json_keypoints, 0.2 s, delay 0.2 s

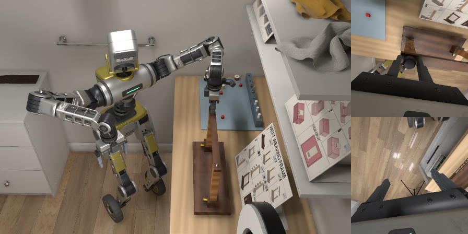R 376 -275 289, 0 0 -100, 0 100 0, 110. L 425 252 324, 1 0 -100, 75 -66 1, 41. Base. Camera 1310 -662 1437, -58 45 -68, 61 79 0
{"right": {"points": [375.8, -274.9, 408.9, 375.9, -340.0, 288.9, 376.0, -210.0, 288.8]}, "left": {"points": [423.2, 251.9, 444.1, 447.3, 231.4, 324.4, 401.9, 271.7, 323.8]}, "base": [0.0, 0.0, 0.000]}

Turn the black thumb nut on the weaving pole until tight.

{"right": {"points": [375.6, -275.0, 408.4, 375.7, -340.1, 288.5, 375.8, -210.1, 288.4]}, "left": {"points": [423.1, 250.2, 443.8, 454.2, 255.8, 324.1, 394.3, 246.6, 323.5]}, "base": [0.2, 0.0, 0.000]}
